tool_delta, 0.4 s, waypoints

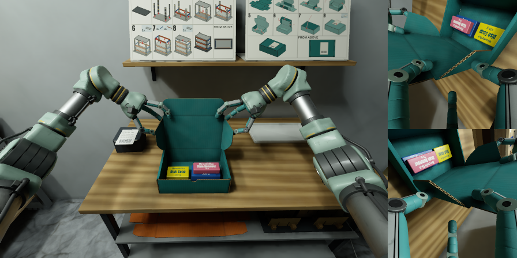R 122 315 529, -73 68 7, -41 -53 74, 75, tips 0 -45 146, 40 23 147, -39 23 147. L -122 315 527, 73 68 9, -40 52 -75, 75, tips 0 45 147, 40 -23 147, -39 -23 146. Base. Head 0 33. Camera 517, 0 55 84, 100 0 0

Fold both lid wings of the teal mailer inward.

R506499506468531508501t500498500i498502500m500500500 L507500507533532492501t500502500i498497499m500500500
